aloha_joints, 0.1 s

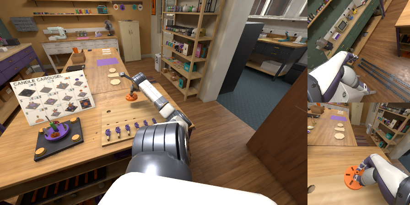R joints -19 50 54 87 30 -71 61, 344 -797 145, 42 -2 -91, 0 -100 2, 3, tips 16 35 124, 17 60 126, 6 46 63, -10 43 56, -22 42 51. L joints 58 55 -31 112 58 -97 35, 555 313 301, 0 0 -100, -100 0 0, 96, tips 15 12 123, 21 -106 124, 4 -106 125, -13 -107 122, -28 -104 102. Torso joints 765. Base. Head -81 37. Camera 64 -86 630, 13 -78 -61, -99 -16 0
[1.014, 0.967, -0.544, 1.949, 1.013, -1.684, 0.619, 1.00, 0.015, 0.012, 0.123, 0.021, -0.106, 0.124, 0.004, -0.106, 0.125, -0.013, -0.107, 0.122, -0.028, -0.104, 0.102, -0.326, 0.873, 0.945, 1.524, 0.517, -1.234, 1.061, 0.03, 0.016, 0.035, 0.124, 0.017, 0.060, 0.126, 0.006, 0.046, 0.063, -0.010, 0.043, 0.056, -0.022, 0.042, 0.051, 0.765, 0.000, 0.000, 0.000, -1.408, 0.651]

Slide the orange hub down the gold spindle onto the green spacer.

[1.008, 0.969, -0.543, 1.951, 1.013, -1.679, 0.620, 1.00, 0.015, 0.012, 0.123, 0.021, -0.106, 0.124, 0.004, -0.106, 0.125, -0.013, -0.107, 0.122, -0.028, -0.104, 0.102, -0.247, 0.918, 0.802, 1.629, 0.454, -1.363, 1.242, 0.00, 0.019, 0.050, 0.119, 0.019, 0.044, 0.121, 0.006, 0.046, 0.063, -0.011, 0.043, 0.056, -0.022, 0.042, 0.051, 0.767, 0.000, 0.000, 0.000, -1.406, 0.652]
